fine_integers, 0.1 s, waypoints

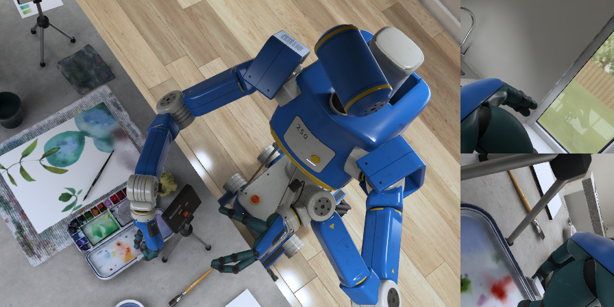R 662 -100 839, 45 -5 -89, 8 100 -1, 13, tips 15 27 124, 15 67 125, 6 44 75. L 580 65 1278, 64 -75 -16, -76 -65 -1, 96, tips 15 12 123, 21 -106 124, 4 -106 125. Base. Camera 880 187 2393, -36 -20 -91, -73 67 14
66245,-10044,83881,1082,26733,-454,1293,1489,2719,12429,1498,6668,12526,635,4355,7458,57964,6462,127754,18591,-8721,15872,9600,1513,1193,12311,2123,-10562,12425,408,-10616,12531,0,0,0

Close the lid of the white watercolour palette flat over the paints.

66092,-11961,87402,1558,26541,1520,1257,1496,2705,12432,1486,6613,12512,626,4268,7315,57949,6361,127776,18591,-8730,15884,9600,1513,1192,12311,2123,-10561,12426,408,-10614,12531,9,-36,4
